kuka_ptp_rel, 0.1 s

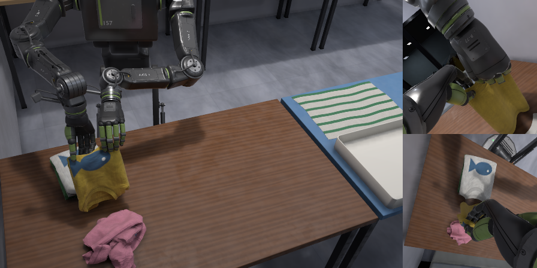R joints 87 13 -85 51 79 -82 -141, 678 -120 237, 75 0 -66, -66 2 -75, 6, tips 16 39 122, 21 60 124, 4 61 124, -12 59 122, -28 60 109. L joints 60 8 -69 86 -5 -77 71, 634 -28 237, 51 1 -86, -86 -3 -51, 4, tips 16 -40 123, 21 -59 126, 4 -59 124, -12 -55 122, -28 -56 109. Torso joints 454. Base. Camera 1556 114 1138, -73 11 -68, 10 99 6

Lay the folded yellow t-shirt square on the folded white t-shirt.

R: PTP_REL {A1 -0.16, A2 0.90, A3 0.04, A4 1.56, A5 0.32, A6 -1.03, A7 0.52}
R: GRIP(0.0)
L: PTP_REL {A1 -0.73, A2 -0.25, A3 -0.36, A4 1.17, A5 -0.81, A6 -1.20, A7 0.37}
L: GRIP(0.0)
